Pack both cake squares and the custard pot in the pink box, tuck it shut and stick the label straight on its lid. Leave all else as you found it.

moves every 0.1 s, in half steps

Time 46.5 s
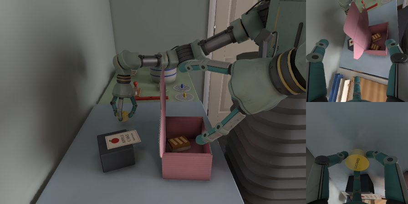C526 R464612449486598483582502443050t500467646i529517646m472516646e539560483 L528547341454556569587514547142t500582647i571459647m429459647e597551259

R627428565499482511500
R639442563499480509500
R647448552499480509500e599498622
R651454540498482507500e600492611
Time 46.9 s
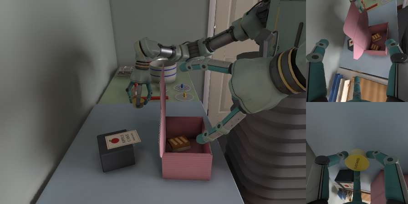C526 R483602458482597481587507451050t500467646i530517646m472516646e553561504 L528547342454556569587514547142t500582647i571459647m429459647e597551259

R654454523498484507500e596486598
R655456505497484505500
R652456483497484503500
R647458460498486501500
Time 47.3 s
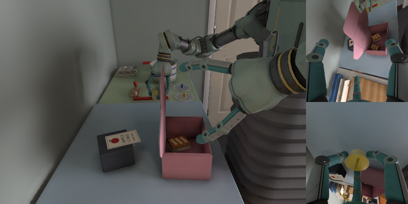C526 R506595460480596479591510459050t500467646i530517646m472516646e567558519 L528547342454556569587514547142t500582647i571459647m429459647e597551259

R636460432500486500500
R620462408501486497500
R600466386501484497500e437496459
R578472370503484495500e404500430
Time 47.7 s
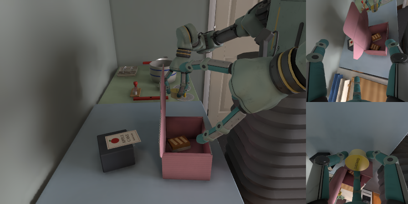C526 R525590448481596478593510465050t500467646i530517646m472516646e567555521 L528547342454556569587514547142t500582647i571459647m429459647e597551259

R558480358503482495500e384504398
R536486350504482492500e373498377
R520492345504480492500e376498359
R507498343503480491500e387500349
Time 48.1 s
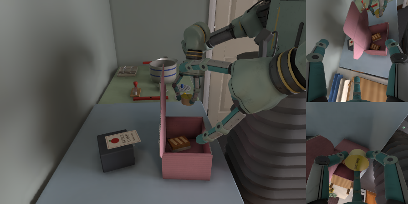C526 R532588429485596478596508473050t500467646i530517646m472516646e549555504 L528547342454556569587514547142t500582647i571459647m429459647e597551259

R497504346503480491500e407504345
R489508352503482489500e426510347
R485512366503484489500
R485516385501486491500
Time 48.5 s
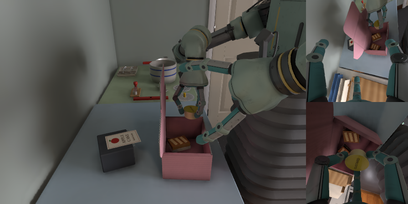C526 R531589403494598479599503484050t500467646i530517646m472516646e535556481 L528547341454556569587514547142t500582647i571459647m429459647e597551259

R489516418500488494500
R495510451
hold
hold
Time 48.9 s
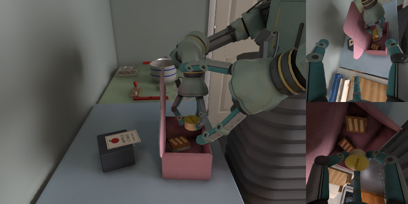C526 R529591392498598480599500489050t500467646i530517646m472516646e533557470 L528547341454556569587514547142t500582647i571459647m429459647e597551259

hold
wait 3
R503498501
R501498502
R501500502t500504499i496497499m503498499
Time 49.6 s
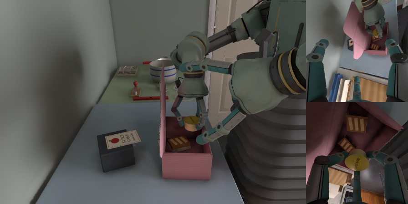C526 R529592392498598479599500489050t500467646i530517646m472516646e533558470 L528547341454556569587514547142t500582647i571459647m429459647e597551259

hold
hold
hold
hold
R501514502500494500500
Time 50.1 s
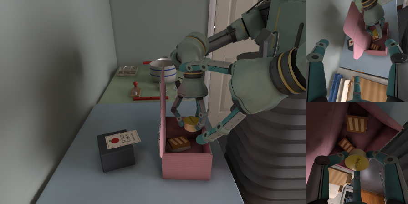C526 R529592392498598479599500489050t500467646i530517646m472516646e533558470 L528547341454556569587514547142t500582647i571459647m429459647e597551259

R498534501500488500500
R498562501500488500500e537566492
R498580501e550582493
R501592502e560590491
